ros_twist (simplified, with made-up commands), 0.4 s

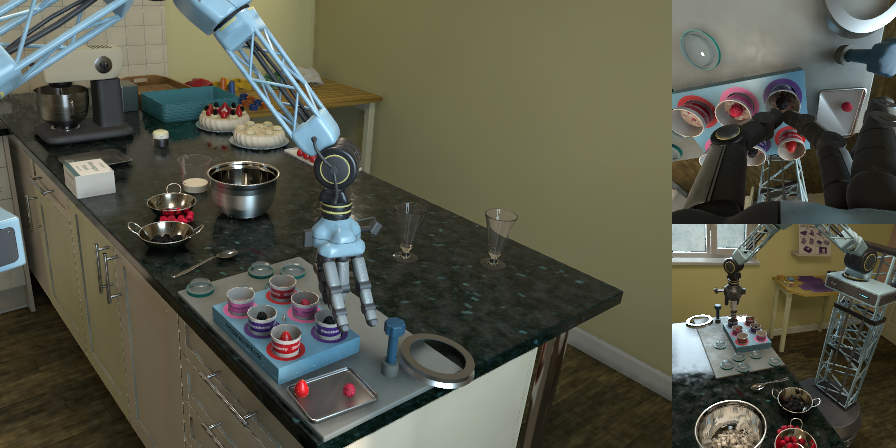R 654 -342 134, -3 -3 -100, -46 -89 4, 0, tips 0 -12 176, 30 115 165, 0 8 178, -30 117 163. Camera -228 -998 782, 73 55 -41, 61 -79 5

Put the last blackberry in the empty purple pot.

twist: {linear: {x: 0.001, y: 0.004, z: -0.029}, angular: {x: 0.00, y: 0.00, z: 0.00}}
gripper: {position: 0.000}
thumb: {thumb_x: 0.000, thumb_y: 0.000, thumb_z: 0.000}
index: {index_x: 0.000, index_y: 0.000, index_z: 0.000}
middle: {middle_x: 0.000, middle_y: 0.000, middle_z: 0.000}
ring: {ring_x: 0.000, ring_y: 0.000, ring_z: 0.000}
